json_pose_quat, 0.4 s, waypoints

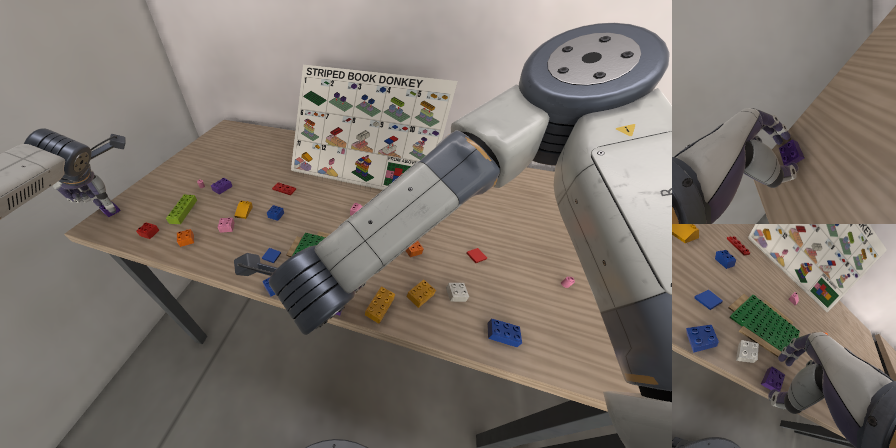R 386 -7 793, 0 -1 -100, 93 -36 0, 47, tips 15 16 124, 24 78 125, 7 78 125, -9 40 66, -21 39 60. L 679 583 777, 0 0 -100, -62 -79 0, 38, tips 15 -20 124, 24 -73 125, 6 -74 125, -10 -40 66, -21 -39 60. Base. Head -2 46. Camera 131 -3 1243, 70 -2 -71, -3 -100 0
{"right": {"position": [0.386, -0.007, 0.793], "rotation": [0.002, 0.825, 0.565, -0.003], "gripper": 0.047, "thumb": [0.015, 0.016, 0.124], "index": [0.024, 0.078, 0.125], "middle": [0.007, 0.078, 0.125], "ring": [-0.009, 0.040, 0.066], "little": [-0.021, 0.039, 0.060]}, "left": {"position": [0.679, 0.583, 0.777], "rotation": [0.000, -0.946, 0.325, -0.002], "gripper": 0.038, "thumb": [0.015, -0.020, 0.124], "index": [0.024, -0.073, 0.125], "middle": [0.006, -0.074, 0.125], "ring": [-0.010, -0.040, 0.066], "little": [-0.021, -0.039, 0.060]}, "base": [0.000, 0.000, 0.000], "head": [-0.034, 0.796]}

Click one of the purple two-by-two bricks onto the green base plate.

{"right": {"index": [0.023, 0.079, 0.125], "ring": [-0.010, 0.040, 0.066]}, "left": {"position": [0.679, 0.583, 0.771], "gripper": 0.027, "thumb": [0.015, -0.025, 0.124], "index": [0.023, -0.067, 0.125], "middle": [0.006, -0.067, 0.125]}}
